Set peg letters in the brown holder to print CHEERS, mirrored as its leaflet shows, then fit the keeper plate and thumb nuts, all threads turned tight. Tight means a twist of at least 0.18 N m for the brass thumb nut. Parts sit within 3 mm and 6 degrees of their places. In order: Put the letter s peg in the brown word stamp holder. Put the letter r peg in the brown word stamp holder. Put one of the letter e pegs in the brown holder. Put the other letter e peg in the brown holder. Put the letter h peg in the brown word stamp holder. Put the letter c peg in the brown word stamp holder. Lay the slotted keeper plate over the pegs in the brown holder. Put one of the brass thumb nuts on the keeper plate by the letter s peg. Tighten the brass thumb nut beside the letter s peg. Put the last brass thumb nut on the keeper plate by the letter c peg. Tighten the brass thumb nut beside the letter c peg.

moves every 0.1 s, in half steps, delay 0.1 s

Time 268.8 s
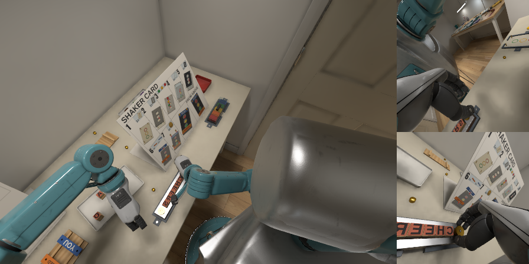C557 R492670314502600506456495590022t511529624i525565625m505567625e563661304 L458645272500600494431504572034t515478624i524429625m506429625e417591231

Ri499504500
Rt502499500
hold
hold
R500482500500502500500e491502471
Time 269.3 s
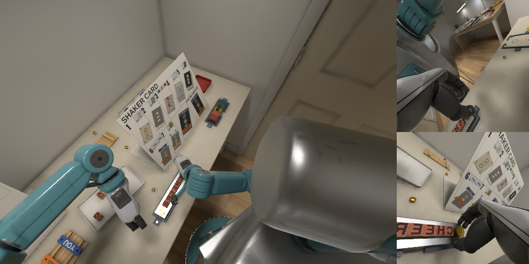C557 R492670314502600506456495590033t515523624i524570625m506571625e563661304 L458645272500600494431504572034t515478624i524429625m506429625e417590231

R500478502e488502465
hold
Rt500500501
R500500500
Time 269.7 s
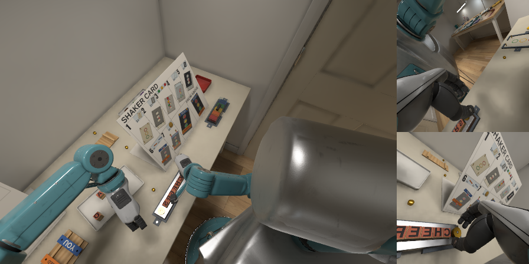C557 R492667314503600506456496590033t515523624i524570625m506571625e562661299 L458646271500600494431504572034t515478624i524429625m506429625e417591231

hold
hold
R503492504500500502500i500501500m500501500
R505482507501500506500t500497500i500503500m500503500
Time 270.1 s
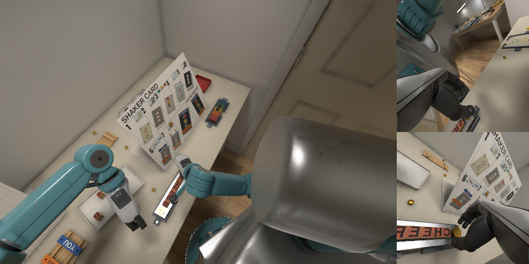C557 R492667314503600506456495590033t515523625i524570625m506571625e562661299 L458645272500600494431504572034t515478624i524429625m506429625e417591231

R512468514504500512500
R517458519507500515500e511504506
R523448529509500517500t500496500i500504500m500504500
R526442536509500519500t500498500i500502500m500502500
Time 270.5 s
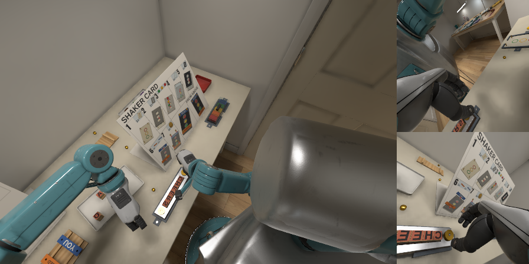C557 R494661317495599509457490590038t515520625i524573625m506573625e563661301 L458646272500600494431504572034t515478624i524429625m506429625e417591231

R531438541511500520500t500494500i500506500m500506500
R533440541511500518500t500498500i500502500m500502500e518496537
R531444538511502516500t501494500i500505500m500505500e516494538
R526452536511502514500
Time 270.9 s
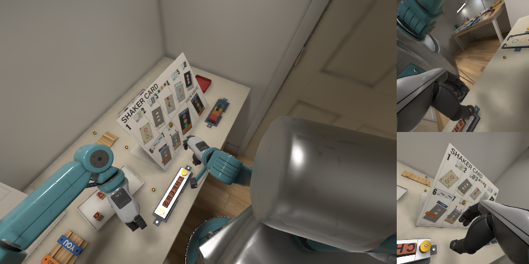C557 R500649325481597516459477588048t515516625i524578625m506578625e567661307 L458645272500600494431504572034t515478624i524429625m506429625e417591231

R519466527510500511500m500503500
R513478518507500507500t500499500
R508488509
hold
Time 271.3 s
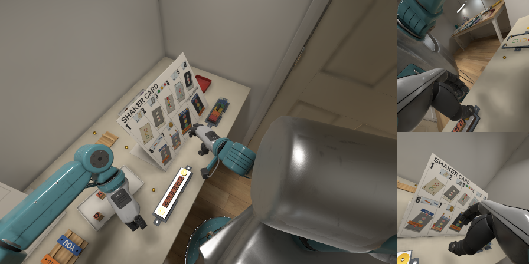C557 R504641332473594523462468587054t515512625i524581625m506581625e570661311 L458646272500600494431504572034t515478624i524429625m506429625e417590231

hold
hold
hold
hold
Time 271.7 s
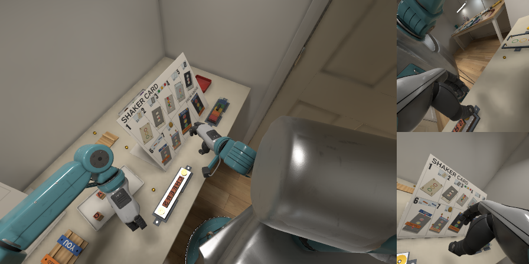C557 R505640332473593523462468587054t515512625i524581625m506581625e570660312 L458645272500600494431504572034t515478624i524429625m506429625e417590231

hold
hold
hold
hold
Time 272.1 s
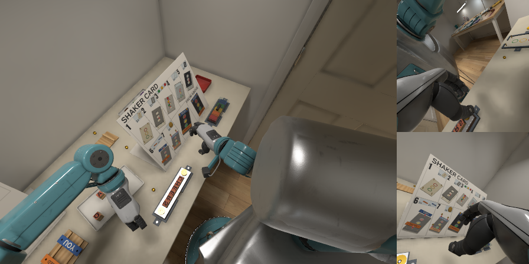C557 R505640332473593523462468587054t515512625i524581625m506581625e570660312 L458645272500600494431504572034t515478624i524429625m506429625e417590231

done
